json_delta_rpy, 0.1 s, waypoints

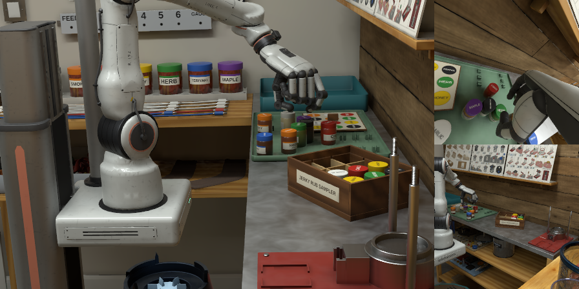R 482 214 93, 4 -5 -100, 83 -55 7, 21, tips 24 36 154, 24 97 156, 9 62 105, -14 57 94, -30 55 85. Base. Camera 410 -1591 509, -8 96 -26, 100 7 -4

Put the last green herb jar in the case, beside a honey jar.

{"arm": {"position": {"x": 0.0, "y": -0.5, "z": -3.6}, "rotation": {"roll": 0.4, "pitch": 0.1, "yaw": 0.1}, "thumb": {"thumb_x": 0.0, "thumb_y": -0.1, "thumb_z": -0.1}, "index": {"index_x": 0.0, "index_y": -0.7, "index_z": 0.8}, "middle": {"middle_x": 0.0, "middle_y": 0.1, "middle_z": 0.2}, "ring": {"ring_x": -0.1, "ring_y": 0.8, "ring_z": -0.4}, "little": {"little_x": 0.3, "little_y": 0.0, "little_z": 0.1}}, "base": {"forward": 0.8, "left": 0.0, "turn_left": 0.0}}
